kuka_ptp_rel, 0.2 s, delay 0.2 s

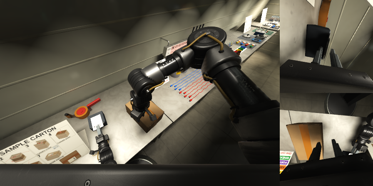R joints 101 -3 -109 116 -68 1 153, 372 -2 267, 0 0 -100, -82 58 0, 36. L joints -19 7 -33 86 66 15 109, 376 310 75, 88 48 0, 0 0 100, 26. Torso joints 873. Base. Head 0 50. Camera 128 1 785, 64 0 -77, 0 -100 0

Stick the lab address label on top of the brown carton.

R: PTP_REL {A1 -0.02, A2 0.01, A3 -0.03, A4 -0.14, A5 0.02, A6 0.05, A7 -0.15}
L: PTP_REL {A1 0.19, A2 -0.06, A3 0.05, A4 -0.17, A5 -0.09, A6 -0.08, A7 -0.01}
L: GRIP(2.6)
